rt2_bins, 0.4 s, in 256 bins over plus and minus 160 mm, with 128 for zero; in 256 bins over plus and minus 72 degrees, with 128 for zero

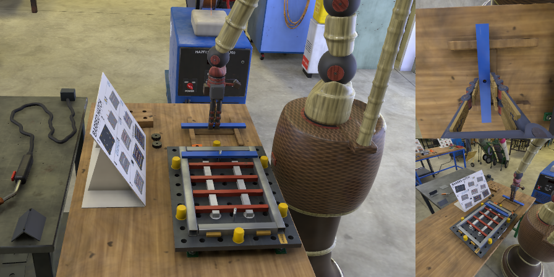R 410 -185 39, -1 0 -100, 0 100 0, 28. Base. Camera 695 1383 933, -14 -84 -52, -99 12 7

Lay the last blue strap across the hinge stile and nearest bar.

0 128 143 173 128 128 128 254 128 128 128
